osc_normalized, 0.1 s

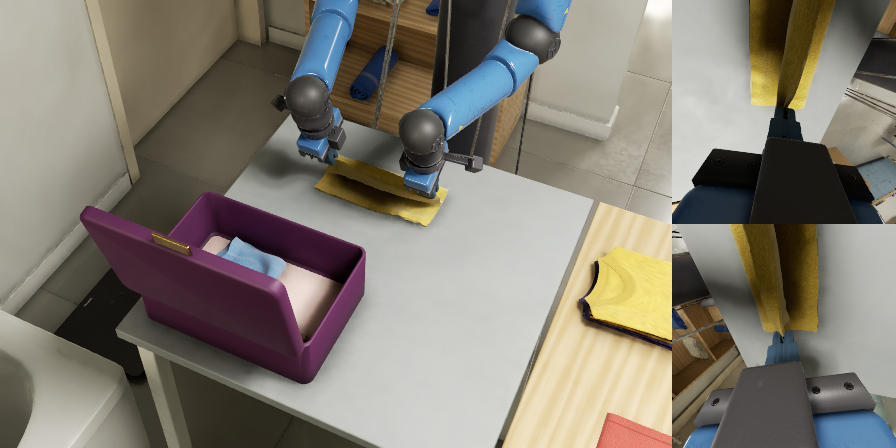R 386 -89 72, -36 -2 -93, 93 6 -36, 4. L 371 124 73, -36 -3 -93, -93 -6 36, 4. Base. Camera 1448 541 1225, -58 -34 -74, -50 87 0

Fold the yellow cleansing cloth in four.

[0.039, 0.004, -0.043, 0.001, 0.058, 0.000, 0.92, 0.037, 0.000, -0.042, -0.001, 0.059, 0.000, 0.92, 0.000, 0.000, 0.000]
